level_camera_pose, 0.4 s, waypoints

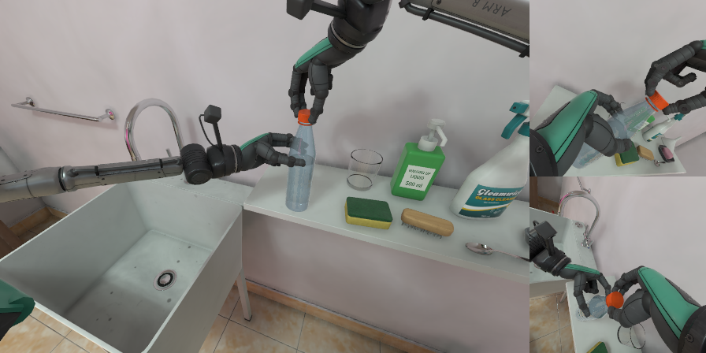R 79 151 421, -1 100 2, -41 -2 91, 24, tips 15 27 124, 24 66 125, 6 66 125, -10 41 62, -21 40 56. L 74 245 430, 97 16 -20, -20 1 -98, 47, tips 16 -11 124, 24 -72 125, 7 -73 125, -10 -43 56, -22 -42 51. Camera 1406, -1 58 82, 100 2 0
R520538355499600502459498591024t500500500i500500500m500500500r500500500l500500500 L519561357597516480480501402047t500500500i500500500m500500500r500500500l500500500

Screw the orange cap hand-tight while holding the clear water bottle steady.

R519538355499600502530498595010t502519495i499491497m500489496r500500496l500500497 L519561357597516480480501402032t501469494i498513497m499514495r500501500l501500501
